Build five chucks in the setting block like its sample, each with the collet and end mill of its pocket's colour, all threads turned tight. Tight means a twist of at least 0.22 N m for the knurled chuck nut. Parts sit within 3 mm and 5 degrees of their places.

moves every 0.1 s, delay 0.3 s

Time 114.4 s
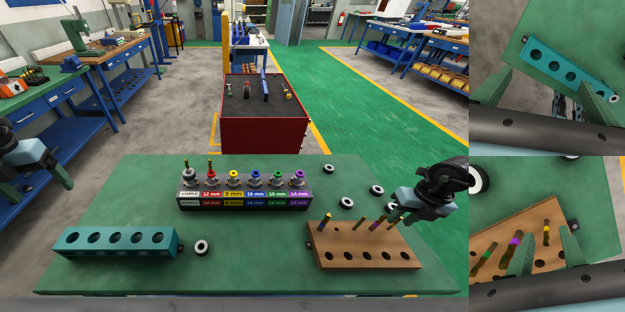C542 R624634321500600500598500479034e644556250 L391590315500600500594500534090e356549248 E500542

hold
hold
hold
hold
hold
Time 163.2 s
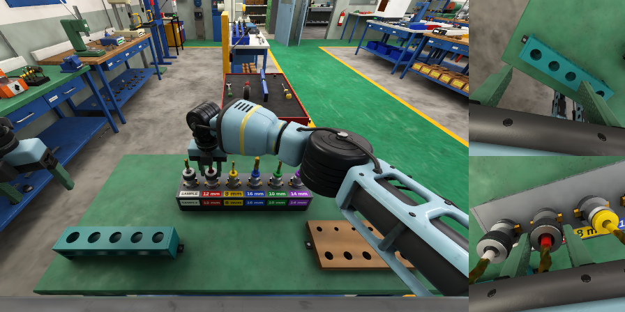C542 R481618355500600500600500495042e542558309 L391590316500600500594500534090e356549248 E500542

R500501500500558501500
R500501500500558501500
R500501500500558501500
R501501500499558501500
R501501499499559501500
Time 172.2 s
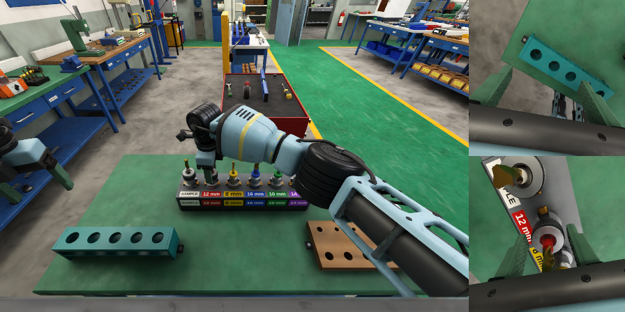C542 R481618355500600500502500600053e542564308 L391590315500600500594500534090e356549248 E500542

R500500500500444499500
R500500500500443499500
R500500500500444500500
R501499500500444500500
R500499500501444499500
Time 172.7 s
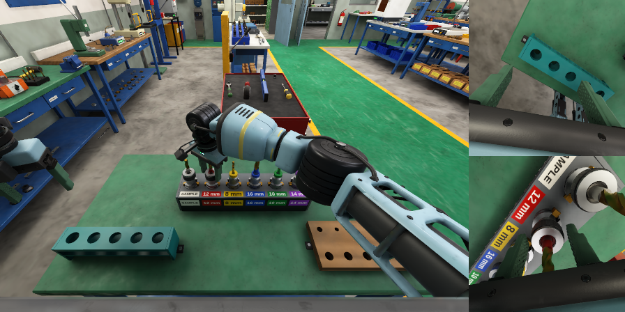C542 R481618355500600500409500542053e542562308 L391590315500600500594500534090e356549248 E500542

R500500500501444499500
R500501500500444499500
R500500500500443499500
R500500500501444500500
R500500500500444500500
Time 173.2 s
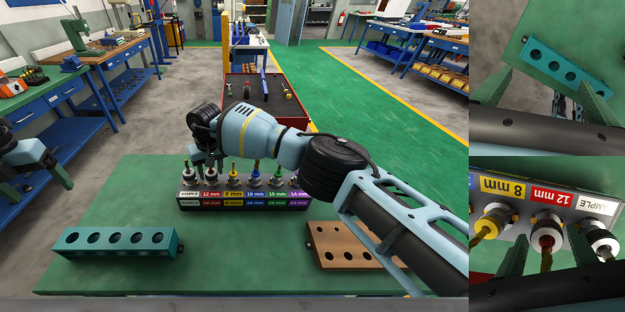C542 R481618355500600500413500450053e542560309 L391590315500600500594500534090e356549248 E500542

R500500500500444499500
R499499500501444499500
R500500500501444499500
R501500500500444499500
R500500500500449499481
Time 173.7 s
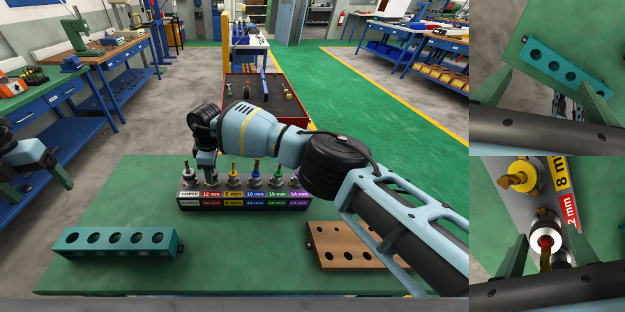C542 R481618355500600500501500400053e542559309 L391590315500600500594500534090e356549248 E500542

R499500500500478500500
R500500500500512500500
R500501499500532501500
R500501499500542501500
R501501500499545501500e500506499
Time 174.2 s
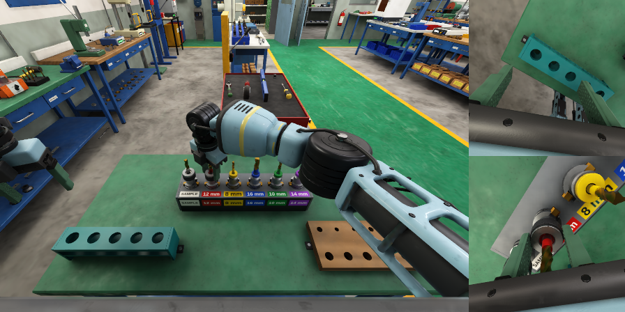C542 R481618355500600500576500435042e542558309 L391590315500600500594500534090e356549248 E500542

R501501500499546501500
R501501500500546501500
R500501499500542500500
R500501499500527500500
R500501499500510500500
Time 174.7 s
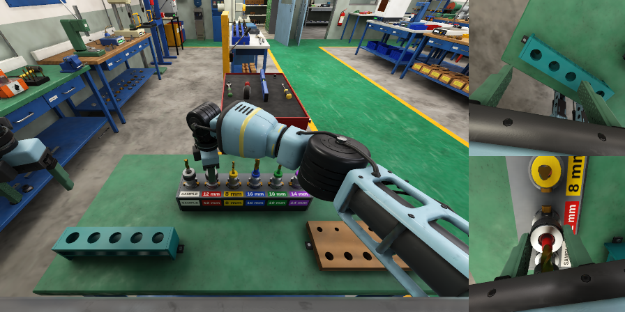C542 R481618355500600500513500401042e542560309 L391590315500600500594500534090e356549248 E500542

hold
hold
R500500499500519500490
R500500499500539501500
R499500499500547501500
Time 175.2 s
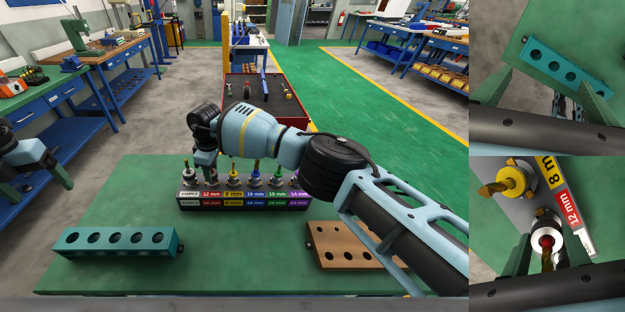C542 R481618355500600500473500404042e542560309 L391590315500600500594500534090e356549248 E500542

R499500500500547501500
R499500499499547501500
R500501499499544501500
R499501500500527500500
R499500500500511500500
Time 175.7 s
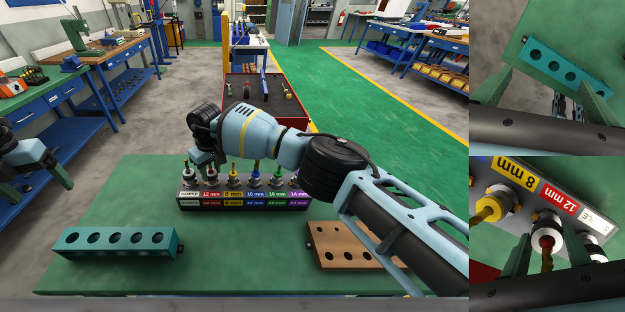C542 R481618355500600500422500438043e543561309 L391590315500600500594500534090e356549248 E500542

hold
hold
R500500500500517501500
R500500500500531501500
R500500500499524501500
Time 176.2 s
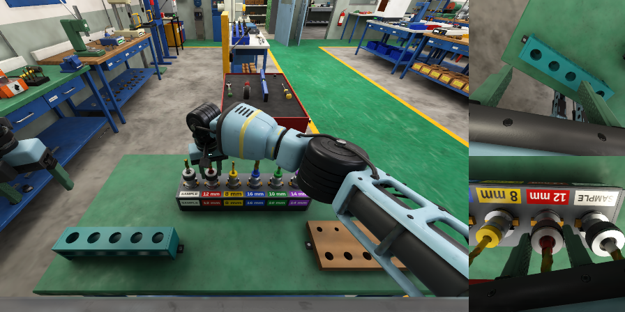C542 R481618355500600500403500475043e542561309 L391590315500600500594500534090e356549248 E500542

hold
hold
hold
R500500500500501500514
hold
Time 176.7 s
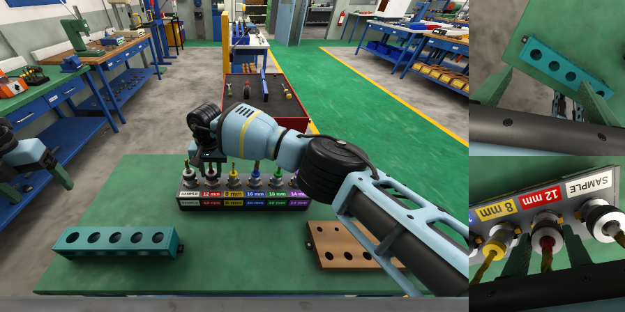C542 R481618355500600500400500504043e542562309 L391590315500600500594500534090e356549248 E500542

hold
hold
hold
R500499500
R500491500
R500478500
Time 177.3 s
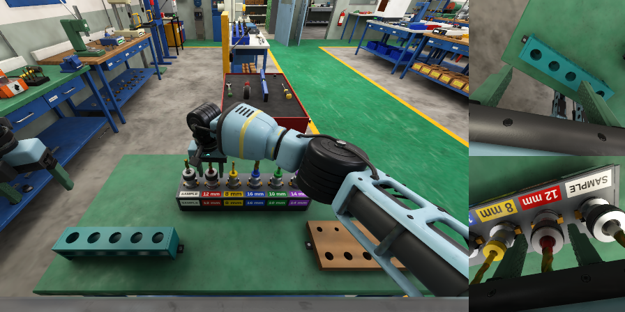C542 R481618355500600499400500505056e542562309 L391590315500600500594500534090e356549248 E500542

R500465500
R500458500
R505462502500499500500
R515473506500496500500
R529487512500490500509
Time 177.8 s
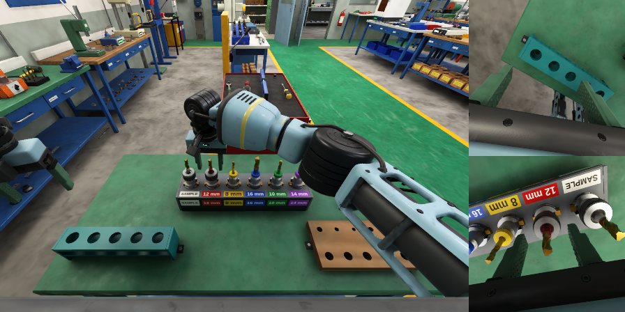C542 R481607355500600500400500505056e543557309 L391590315500600500594500534090e356549248 E500542

R543498518500481499500
R553505521500475499500
R557510521500472500500
R558515520500470500500
R558517520500470499500
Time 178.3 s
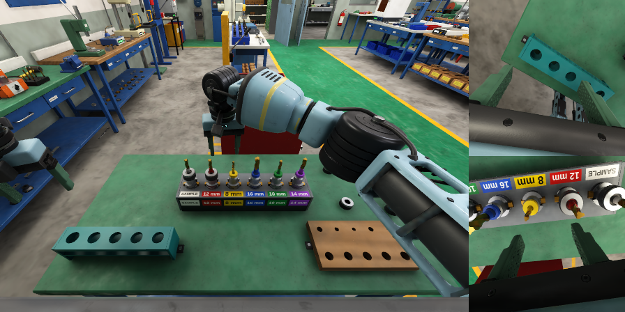C542 R496598361500600500401500483065e552551311 L391590315500600500594500534090e356549248 E500542

R558519519500470499500
R558520518500470499500
R558521516500470499500
R558521515501470500500
R558523513501470500500
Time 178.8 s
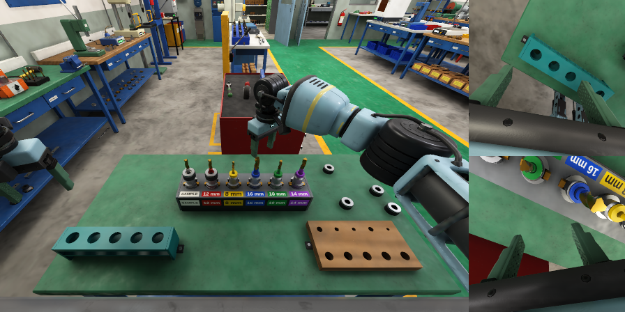C542 R527606372500600499425499434065e573554311 L391590315500600500594500534090e356549248 E500542

R558524512500470499500
R557526509500470499500
R557527507500470499500
R557528503500469499500
R556530499500469499500
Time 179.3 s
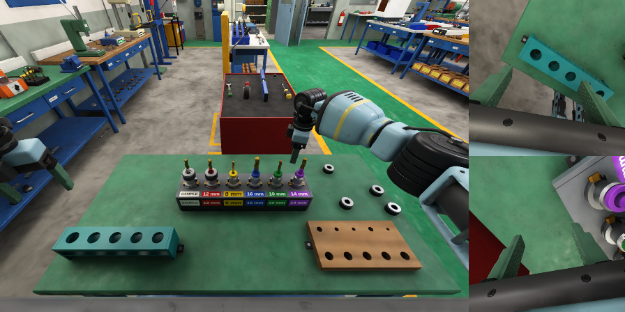C542 R562621380499600500478499403065e588560307 L391590315500600500594500534090e356549248 E500542

R553531493501472499500
R547532486500475500500
R538527484500480500500
R526520486500487499500
R514511491500493499500
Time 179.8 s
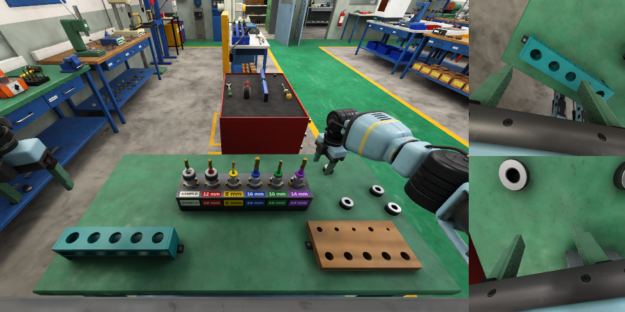C542 R589635378500600500526500404065e596565304 L391590315500600500594500534090e356549248 E500542

R505505496500497500500
hold
hold
B501499500
B509497500
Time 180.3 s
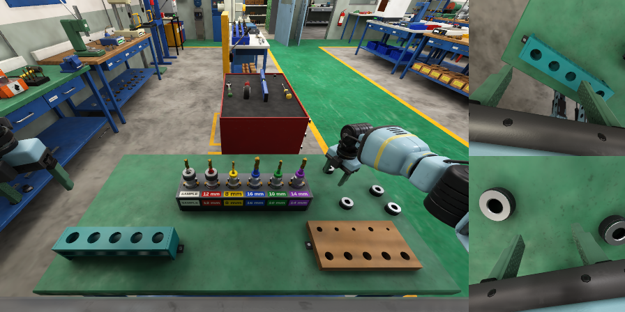C542 R599643373500600500543500410065e604570298 L391590315500600500594500534090e356549248 E500542

B524495500
B536492500
B541491500
B535492500
B519496500
hold
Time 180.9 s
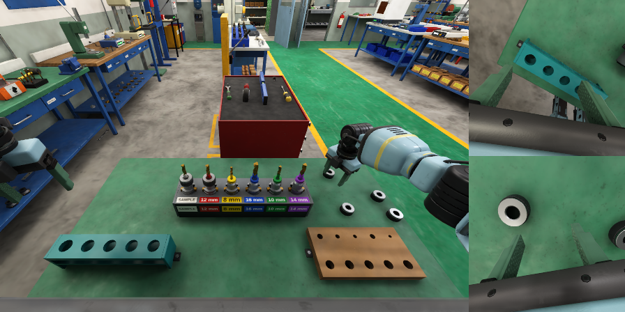C541 R599642374500600500543500410065e604570300 L391590316500600501594500534090e356549249 E500542

hold
hold
hold
hold
hold
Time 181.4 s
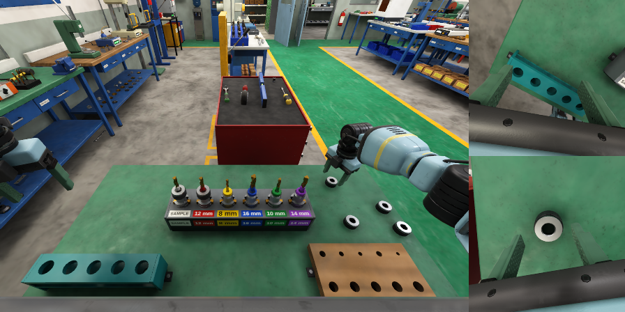C542 R599642374500600500543500410065e604570300 L391590316500600500594500534090e356549249 E500542

hold
hold
hold
R501502501
R502508501
